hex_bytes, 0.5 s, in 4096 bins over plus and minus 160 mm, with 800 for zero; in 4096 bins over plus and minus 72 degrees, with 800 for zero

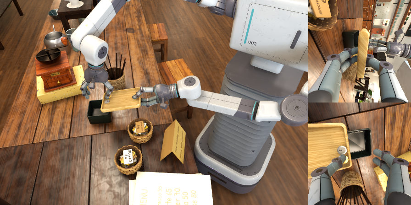R -270 666 686, -18 98 0, -98 -18 0, 65, tips 0 -42 145, 12 40 147, -12 40 147. L -100 674 667, -97 24 0, -24 -97 -1, 0, tips 0 9 145, 12 -8 146, -12 -8 146. Camera 1592, -3 72 69, 100 4 0

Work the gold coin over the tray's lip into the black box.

7E57B07B981F7FA7FF7A78008008008008008008008008007AD7FF80181E806807FFF800800800800800800800800800
